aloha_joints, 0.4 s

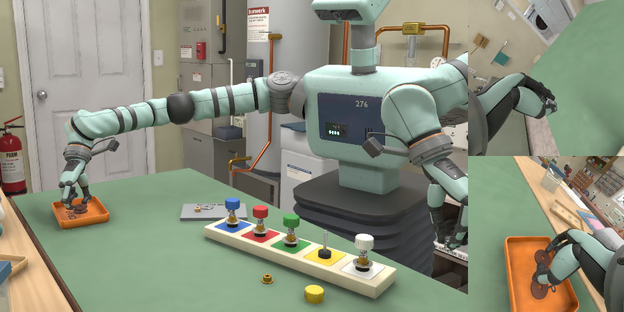R joints 72 60 -55 45 127 -67 -11, 669 -387 887, -7 17 -98, 92 39 0, 16, tips 14 19 91, 14 58 92, 6 37 53. L joints 129 75 -128 104 113 -99 154, 524 386 992, 0 0 -100, -24 -97 0, 5, tips 13 -29 104, 20 -47 106, 5 -47 105. Torso joints 205. Base. Camera 1191 576 1263, -72 -65 -23, -67 74 0
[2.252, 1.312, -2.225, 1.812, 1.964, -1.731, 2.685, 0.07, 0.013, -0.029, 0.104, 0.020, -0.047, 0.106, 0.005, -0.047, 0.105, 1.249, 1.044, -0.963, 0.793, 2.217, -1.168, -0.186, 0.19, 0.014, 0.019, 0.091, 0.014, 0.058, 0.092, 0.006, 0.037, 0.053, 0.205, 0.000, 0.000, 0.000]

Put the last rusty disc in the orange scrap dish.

[2.253, 1.313, -2.226, 1.813, 1.964, -1.731, 2.685, 0.00, 0.014, -0.036, 0.102, 0.019, -0.041, 0.104, 0.005, -0.044, 0.104, 1.216, 1.014, -0.950, 0.766, 2.204, -1.134, -0.230, 0.00, 0.014, 0.022, 0.089, 0.015, 0.054, 0.091, 0.006, 0.038, 0.052, 0.205, 0.000, 0.000, 0.000]
